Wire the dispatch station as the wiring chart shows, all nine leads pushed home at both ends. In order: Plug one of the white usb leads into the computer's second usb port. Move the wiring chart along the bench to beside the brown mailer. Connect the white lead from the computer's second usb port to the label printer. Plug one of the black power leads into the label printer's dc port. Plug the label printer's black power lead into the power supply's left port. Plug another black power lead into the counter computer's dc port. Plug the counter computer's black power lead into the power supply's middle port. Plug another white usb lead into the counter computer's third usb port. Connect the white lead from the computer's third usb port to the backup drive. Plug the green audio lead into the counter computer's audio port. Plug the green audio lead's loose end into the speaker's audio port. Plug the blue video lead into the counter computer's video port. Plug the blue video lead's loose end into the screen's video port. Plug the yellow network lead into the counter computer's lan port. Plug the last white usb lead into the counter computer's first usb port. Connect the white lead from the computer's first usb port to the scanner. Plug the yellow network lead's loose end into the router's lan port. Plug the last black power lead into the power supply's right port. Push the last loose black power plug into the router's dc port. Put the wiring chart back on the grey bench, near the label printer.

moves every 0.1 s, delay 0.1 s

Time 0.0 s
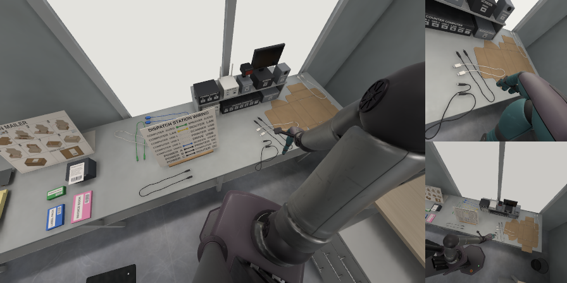C561 R586662340500600500540500592096t515488623i521606624m504606625r487607622l472604602e556533279 E524561

R500499499
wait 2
Re500502496
hold
Re500504489
Re500505487
Re500507483
R500498498e500508481
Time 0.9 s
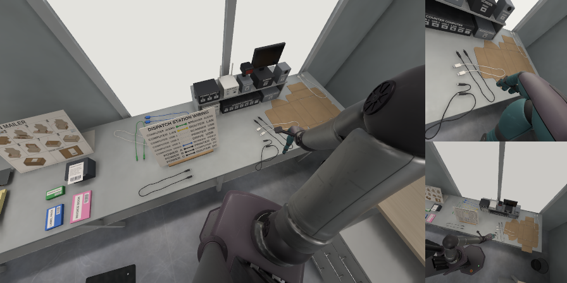C561 R586660340500600500540500592096t515488623i521606624m504606625r487607622l472604602e556532275 E524561

Re500509480
Re501511478
Re502513476
Re503515474
Re504517473
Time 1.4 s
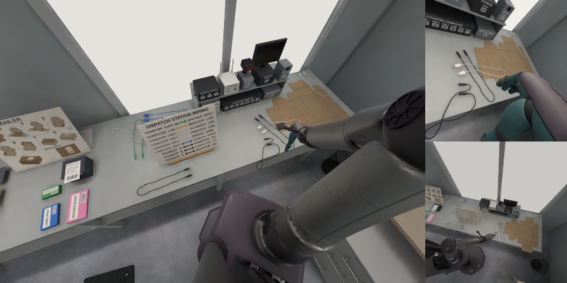C561 R586652340500600500540500592096t515488623i521606624m504606625r487607622l472604602e556529267 E524561

Re505518472
Re504520471
Re503521472
Re501522473
Re498523475
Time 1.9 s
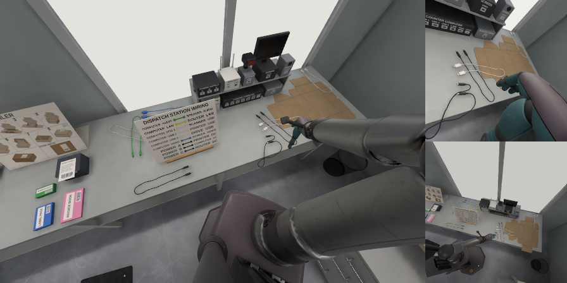C561 R586644340500600500540500592096t515488623i521606624m504606625r487607622l472604602e558528257 E524561

Re494523478
Re491524480
Re488523483
Re486523485
Re484523488
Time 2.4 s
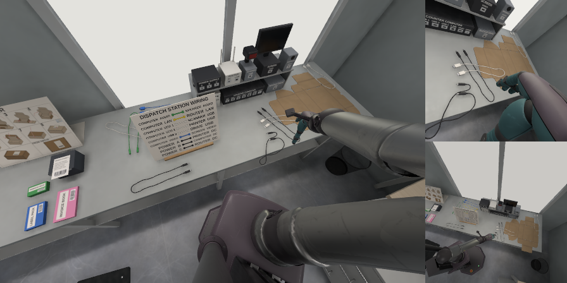C561 R586633340500600500540500592096t515488623i521606624m504606625r487607622l472604602e554525249 E524561

Re482522490
Re481522492
Re481521493
Re482520495
Re483518496
